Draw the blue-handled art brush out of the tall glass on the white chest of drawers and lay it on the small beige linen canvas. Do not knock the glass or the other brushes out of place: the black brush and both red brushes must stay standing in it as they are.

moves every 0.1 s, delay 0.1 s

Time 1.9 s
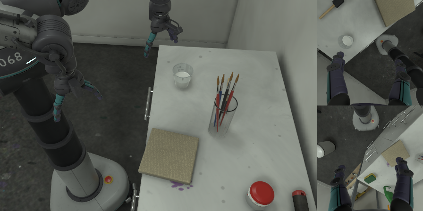C552 R455614335500600500577500564083t500450596i508549597m492549597e406548324 L499622391500600500423500436083t500550596i508451597m492451597e464536395

hold
L502500499500499498500t500496500i500504500m500504500
L505501496499497496500t500493500i500507500m500507500
L508503493498494492500t500490500i500510500m500510500
L511505490497492488500t500489500i500510500m500510500
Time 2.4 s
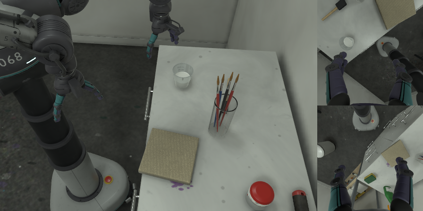C552 R455614335500600500577500564083t500450596i508549597m492549597e406548324 L501622390504600499425503434077t500545596i508456597m492456597e464536394

L513506488497491486500t500491500i500511500m500511500
L513506486496490485500t500493500i500511500m500511500
L512506486496490485500t500495500i500511500m500511500
L512506486496490485500t500495500i500511500m500511500
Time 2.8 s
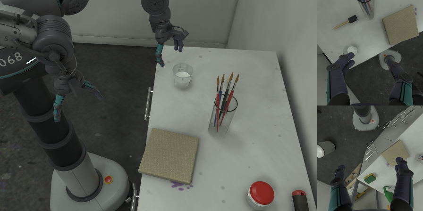C552 R455614335500600500577500564083t500450596i508549597m492549597e406548324 L506625384525597496437513424054t500534596i508469597m492469597e465537391

L511506486497490485500t500494500i500510500m500510500
L510506486497490485500t500493500i500505500m500505500
L509506486496490485500t500492500i500504500m500504500
L508506487496490485500t500492500
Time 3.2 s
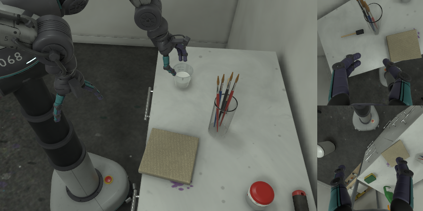C552 R455614335500600500577500564083t500450596i508549597m492549597e406548324 L512628378546589497453522415037t500527597i508479597m492479597e466540385

L508506488496490485500t500491498i500510498m500510498
L507505488497490485500t500498500i500501500m500501500
L507505488497490485500t500495499i500502499m500502499
L507506488496490485500t500501500i500496500m500496500
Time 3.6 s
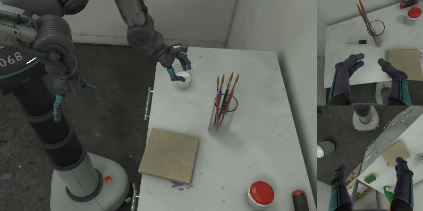C552 R455614335500600500577500564083t500450596i508549597m492549597e406548324 L515630373565576501471525408025t500520596i508484597m492484597e468544377

L506506489496490485500i500497500m500497500
L506505489496490485500
L506505489497490485500
L505506490497490485500
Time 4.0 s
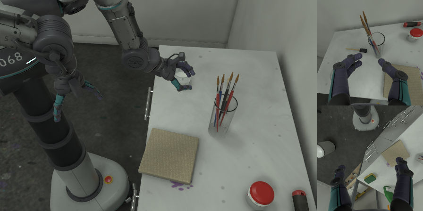C552 R455614335500600500577500564083t500450596i508549597m492549597e406548324 L518632368579560508491524403028t500520596i508481596m492481596e467552367

L505506491496490485500e501521484
L505505492496490485500e507520490
L505505493497490485500e510520493
L505505494497490485500e508522492
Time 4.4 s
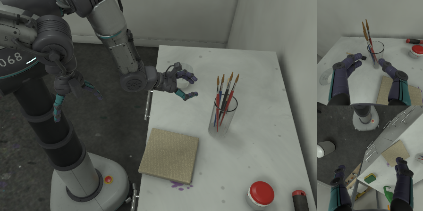C552 R455614335500600500577500564083t500450596i508549597m492549597e406548324 L521634365589542518511519402028t500520596i508481596m492481596e467561360

L505505494496490486500
L505504494496490485500
L505504496497490485500e506524494
L505504497497490485500e510523498
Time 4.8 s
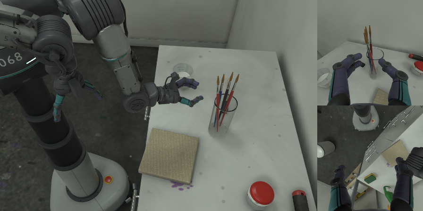C552 R455614335500600500577500564083t500450596i508549597m492549597e406548324 L523636362593523530529509405028t500520596i508481596m492481596e469571356

L505504499497490486500
L505503500496491486500
L503502500497492487500
L502502500498494490500
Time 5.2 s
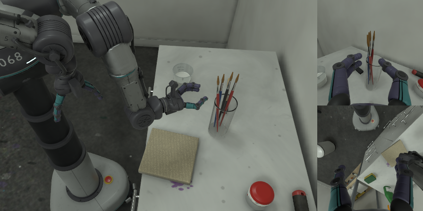C552 R455614335500600500577500564083t500450596i508549597m492549597e406548324 L525637362590506542543497410028t500520596i508481596m492481596e472581355

L501501500499497495500
hold
hold
L500500500500500500500
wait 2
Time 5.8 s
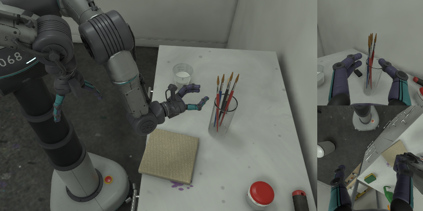C552 R455614335500600500577500564083t500450596i508549597m492549597e406548324 L525638362589500546546493412028t500520596i508481596m492481596e472585354

L501500501
L504504503
L509508505t500495499i500504499m500504499
L515509508t500499500i500501500m500501500
L520507510499500500500t500499500i500501500m500501500
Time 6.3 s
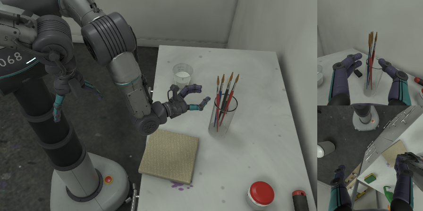C552 R455614335500600500577500564083t500450596i508549597m492549597e406548324 L527639363589500546546493412027t500519595i508481596m492481596e474587355

L520504510t500495499i500504499m500504499
L517502509t500499500i500500501m500500501
L513500508t500495500i500503500m500503500
L511500506t500502501i500499501m500499501
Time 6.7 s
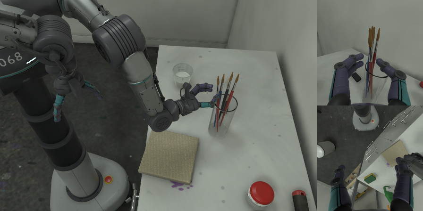C552 R455614335500600500577500564083t500450596i508549597m492549597e406548324 L536642367589501546546492412020t500516595i508484596m492484596e478590358

L509500505i500499500m500499500
L507500504
Lt500502500
L501499501
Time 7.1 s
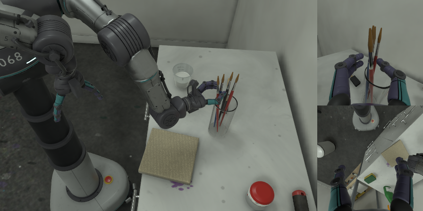C552 R455614335500600500577500564083t500450596i508549597m492549597e406548324 L540642369589501546546492412023t500517596i508483597m492483597e480591359

hold
Lt500496500i500503500m500503500
Li500505500m500505500
Lt500496500
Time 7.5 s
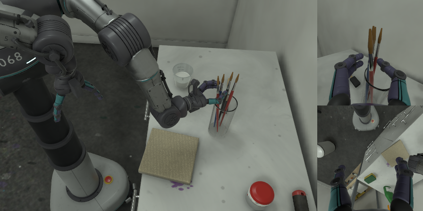C552 R455614335500600500577500564083t500450596i508549597m492549597e406548324 L540642369589501546546492412021t500516596i508484597m492484597e480591360

Lt500496500i500505500m500505500
Lt500496500i500505500m500505500
Lt500496500i500505500m500505500
Lt500496500i500505500m500505500
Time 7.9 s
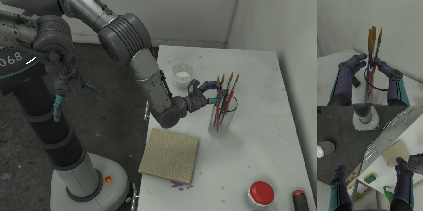C552 R455614335500600500577500564083t500450596i508549597m492549597e406548324 L540642369589501546546492412010t500511596i508490597m492490597e480591359

Lt500496500i500505500m500505500
Lt500495500i500505500m500505500
Lt500499500i500502500m500501500
Lt500495498i500503498m500504498
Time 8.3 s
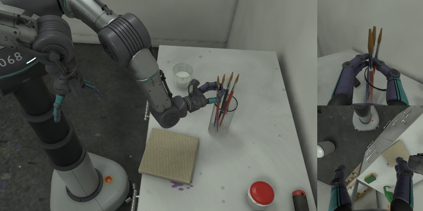C552 R455614335500600500577500564083t500450596i508549597m492549597e406548324 L540642369589501546546492412005t500509597i508493597m492493598e480591359

Lt500492496i500505497m500506497
hold
Lt500492497i500506498m500506498
Lt500492497
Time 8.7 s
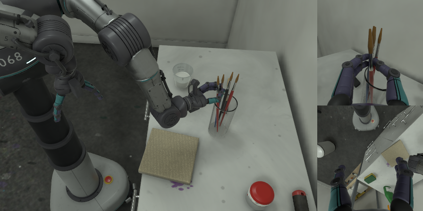C552 R455614335500600500577500564083t500450596i508549597m492549597e406548324 L540642369589501546546492412003t500508596i508494597m492494597e480591359

hold
hold
L499494501
L499488501
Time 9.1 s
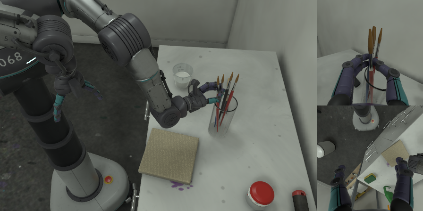C552 R455614335500600500577500564083t500450596i508549597m492549597e406548324 L540642369589501546546492412003t500508596i508494597m492494597e480591359

L499482501
L499478502
L499473502
L499467502
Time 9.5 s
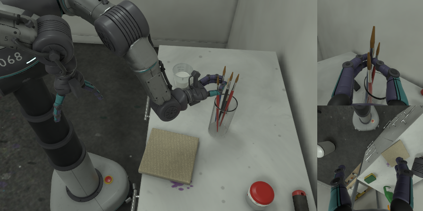C552 R455614335500600500577500564083t500450596i508549597m492549597e406548324 L540633370589501546546492412003t500508596i508494597m492494597e480584359

L499461503
L498455503
L498452503e485461508
L498451504e483462510
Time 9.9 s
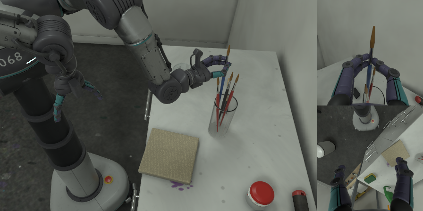C552 R455614335500600500577500564083t500450596i508549597m492549597e406548324 L539616371589501546546492412003t500508596i508494597m492494597e477569362

L498450504
L498451504
L498453504
L498457503
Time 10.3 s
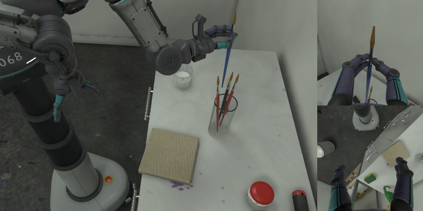C552 R455614335500600500577500564083t500450596i508549597m492549597e406548324 L538595373589501546546492412003t500508596i508494597m492494597e469553367

L499466502
L499476502
L500487501
hold
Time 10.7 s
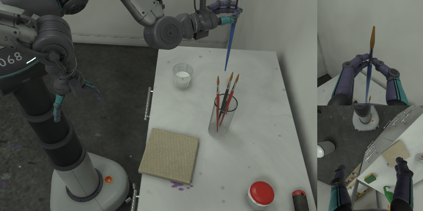C552 R455614335500600500577500564083t500450596i508549597m492549597e406548324 L538582374589501546546492412003t500508596i508494597m492494597e464545373

hold
hold
L496504498498498500500
L492509496495496501500m500507497
L489514494492494503500
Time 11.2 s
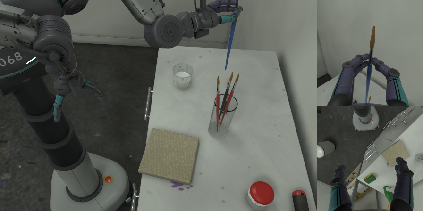C552 R455614335500600500577500564083t500450596i508549597m492549597e406548324 L537583373588501547547491412003t500508596i508494597m492494597e464545373

L487517493489492504500
L485519493487490504500
L484521492486490505500
L484522492485490505500
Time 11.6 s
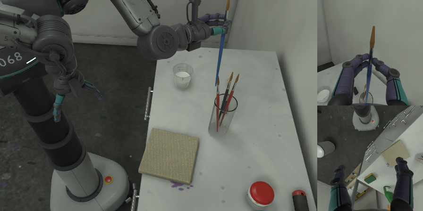C552 R455614335500600500577500564083t500450596i508549597m492549597e406548324 L532590371582513556557481420003t500508596i508494597m492494597e464546372

L485522492485489505500
L485523492485489505500
L485523492485489505500
L486523493486489505500
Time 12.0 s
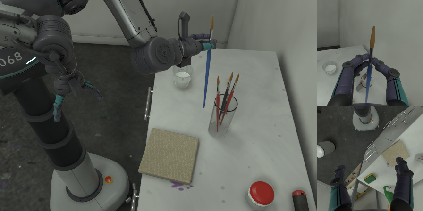C552 R455614335500600500577500564083t500450596i508549597m492549597e406548324 L525600367571532563570470436003t500508596i508494597m492494597e467549370

L486523493486489505500
L487524493485490505500
L487524493485490504500
L487525494485489505500
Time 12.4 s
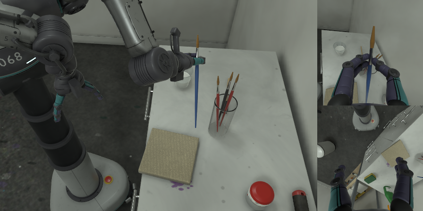C552 R455614335500600500577500564083t500450596i508549597m492549597e406548324 L519610364558551564582464455003t500508596i508494597m492494597e470551370

L487524494485489505500
L488524494485489505500
L489525495486489505500
L489526495485490505500
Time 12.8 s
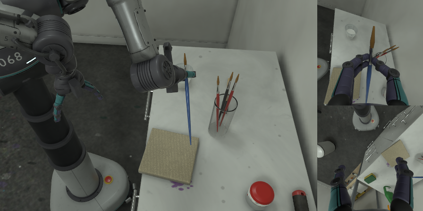C552 R455614335500600500577500564083t500450596i508549597m492549597e406548324 L513621361544568559590462477003t500508596i508494597m492494597e474554370

L489526495485490505500
L490525496485489505500
L490526496486489505500
L490526496485490504500
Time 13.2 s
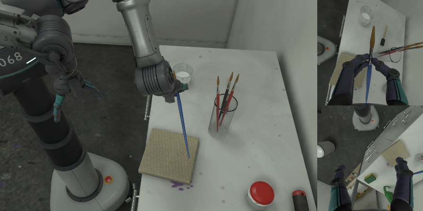C552 R455614335500600500577500564083t500450596i508549597m492549597e406548324 L509633359529582549594467500003t500508596i508494597m492494597e478557372

L491527496485490504500e508508502
L492527496485489505500
L492527497485489505500
L493527498485490505500
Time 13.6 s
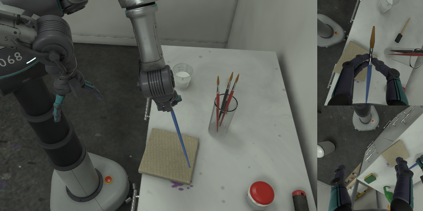C552 R455614335500600500577500564083t500450596i508549597m492549597e406548324 L505645357517593533595475521003t500508596i508494597m492494597e482561373

L493527498486490505500
L494528498486489505500
L495530498486489505500
L495533499487491504500
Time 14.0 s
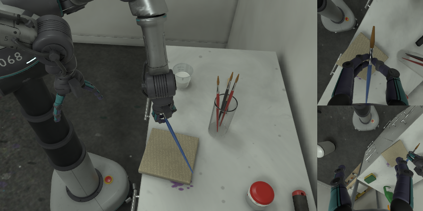C552 R455614335500600500577500564083t500450596i508549597m492549597e406548324 L502657356506599514591489540003t500508596i508494597m492494597e488566375

L495535499490494503500
L496533499494496501500
L498528499
L499521499
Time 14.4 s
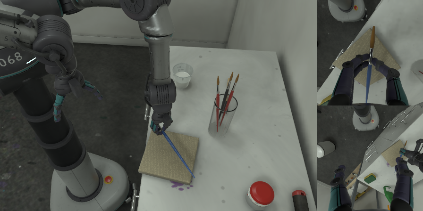C552 R455614335500600500577500564083t500450596i508549597m492549597e406548324 L500671355501600500587499550003t500508596i508494597m492494597e491577374

L499515500
L500508500
hold
L500500500
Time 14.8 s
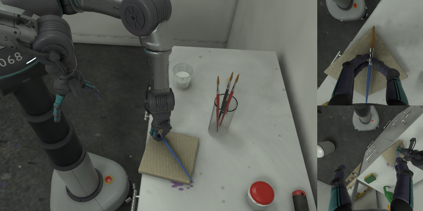C552 R455614335500600500577500564083t500450596i508549597m492549597e406548324 L499678355501600500586499550003t500508596i508494597m492494597e491583373

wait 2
L500501500
L500503500
L500504500
L499504500
